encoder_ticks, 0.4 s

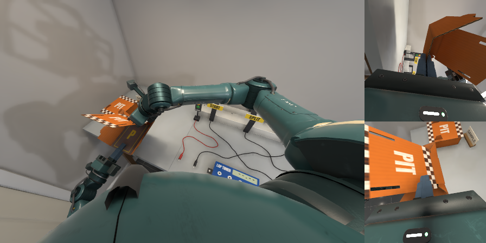R joints 72 27 -82 112 -133 64 42, 477 39 226, 48 46 -74, 72 -70 4, 0. L joints -11 11 -1 93 -62 48 -18, 448 133 102, 67 -73 13, -9 9 99, 1. Torso joints 464. Base. Camera 103 -26 588, 62 -22 -75, -33 -94 0
2871,2354,1118,3325,536,2779,2524,0,1928,2177,2034,3107,1347,2592,1845,1,464,0,0,2048

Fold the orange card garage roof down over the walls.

2798,2297,1081,3161,563,2701,2458,0,1950,2184,2034,2990,1331,2588,1793,0,463,0,0,2048
